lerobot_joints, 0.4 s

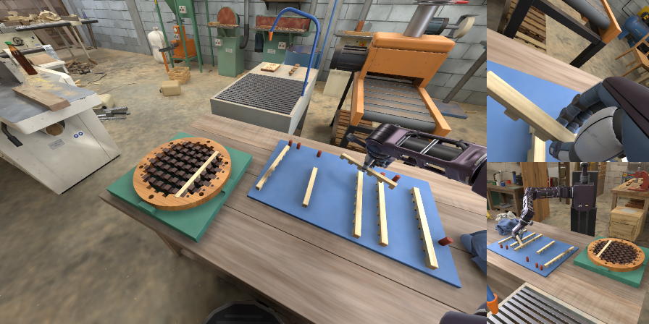R joints 102 59 -120 81 60 -67 90, 562 -434 90, 0 0 -100, 55 -83 0, 12, tips 13 27 104, 20 51 106, 6 51 105, -8 36 47, -18 35 43. Torso joints 591. Base. Camera 133 -2 535, 71 1 -70, 2 -100 0
{"j1.pos": 101.8, "j2.pos": 58.5, "j3.pos": -119.6, "j4.pos": 80.6, "j5.pos": 60.1, "j6.pos": -66.9, "j7.pos": 89.7, "grip.pos": 15, "thumb_x.pos": 12.5, "thumb_y.pos": 26.7, "thumb_z.pos": 104.4, "index_x.pos": 20.1, "index_y.pos": 50.6, "index_z.pos": 105.8, "middle_x.pos": 5.7, "middle_y.pos": 51.4, "middle_z.pos": 105.0, "ring_x.pos": -8.3, "ring_y.pos": 35.8, "ring_z.pos": 47.5, "little_x.pos": -18.5, "little_y.pos": 35.4, "little_z.pos": 43.0, "t1.pos": 591.0, "forward.pos": 0.0, "left.pos": 0.0, "turn_left.pos": 0.0}

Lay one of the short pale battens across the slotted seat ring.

{"j1.pos": 101.8, "j2.pos": 53.2, "j3.pos": -118.6, "j4.pos": 85.9, "j5.pos": 60.7, "j6.pos": -56.6, "j7.pos": 76.5, "grip.pos": 0, "thumb_x.pos": 15.5, "thumb_y.pos": 37.7, "thumb_z.pos": 101.4, "index_x.pos": 19.1, "index_y.pos": 44.6, "index_z.pos": 103.8, "middle_x.pos": 5.3, "middle_y.pos": 47.3, "middle_z.pos": 103.2, "ring_x.pos": -8.4, "ring_y.pos": 35.1, "ring_z.pos": 48.1, "little_x.pos": -18.2, "little_y.pos": 35.4, "little_z.pos": 43.1, "t1.pos": 591.5, "forward.pos": 0.0, "left.pos": 0.0, "turn_left.pos": 0.0}
